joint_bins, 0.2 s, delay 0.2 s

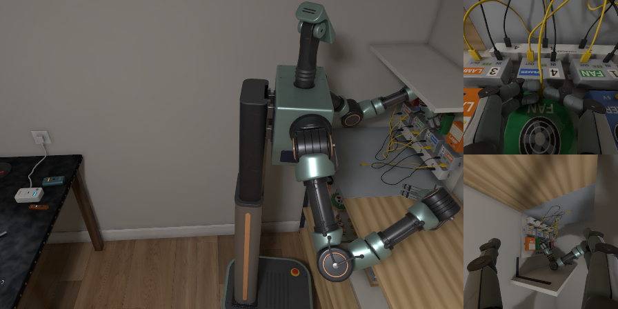R joints 11 40 121 85 -81 -127, 474 -178 286, 30 76 -58, -93 36 0, 126, tips 0 -75 146, 12 74 147, -12 74 147. L joints 42 17 76 13 -93 -87, 689 377 211, 44 7 -89, -14 99 1, 4, tips 0 12 131, 12 -8 130, -12 -10 133. Torso joints 799. Base. Camera -70 -1085 1096, -9 79 -60, 99 11 0

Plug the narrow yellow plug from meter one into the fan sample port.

127 129 129 129 129 128 255 128 128 128 128 128 128 128 128 128 127 128 130 128 127 128 2 128 143 137 128 113 134 128 114 134 128 128 128 128
